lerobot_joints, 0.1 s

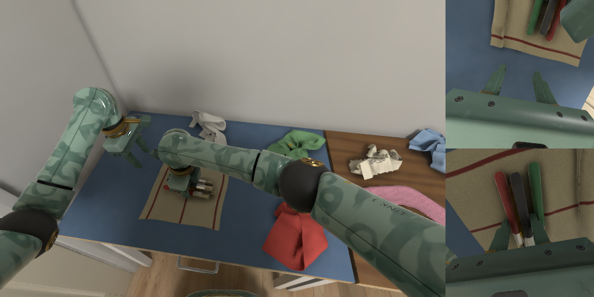R joints 61 -13 -82 55 83 -99 21, 433 109 800, 0 0 -100, 98 -22 0, 36. L joints 38 23 -18 84 94 -136 -30, 506 255 865, -3 -21 -98, -99 16 0, 50. Torso joints 353. Base. Head 0 52. Camera 136 0 1383, 62 0 -79, 0 -100 0
{"right_j1.pos": 60.8, "right_j2.pos": -12.7, "right_j3.pos": -82.3, "right_j4.pos": 55.1, "right_j5.pos": 83.0, "right_j6.pos": -99.1, "right_j7.pos": 20.9, "right_grip.pos": 33, "left_j1.pos": 38.3, "left_j2.pos": 22.8, "left_j3.pos": -17.8, "left_j4.pos": 83.8, "left_j5.pos": 93.9, "left_j6.pos": -136.1, "left_j7.pos": -29.5, "left_grip.pos": 45, "t1.pos": 353.5, "forward.pos": 0.0, "left.pos": 0.0, "turn_left.pos": 0.0, "pan.pos": 0.1, "tilt.pos": 52.0}

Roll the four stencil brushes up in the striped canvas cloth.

{"right_j1.pos": 60.5, "right_j2.pos": -13.1, "right_j3.pos": -82.4, "right_j4.pos": 54.2, "right_j5.pos": 82.7, "right_j6.pos": -98.5, "right_j7.pos": 19.8, "right_grip.pos": 33, "left_j1.pos": 38.3, "left_j2.pos": 22.8, "left_j3.pos": -17.8, "left_j4.pos": 83.8, "left_j5.pos": 94.0, "left_j6.pos": -136.1, "left_j7.pos": -29.5, "left_grip.pos": 45, "t1.pos": 353.5, "forward.pos": 0.0, "left.pos": -0.1, "turn_left.pos": 0.0, "pan.pos": 0.1, "tilt.pos": 52.0}
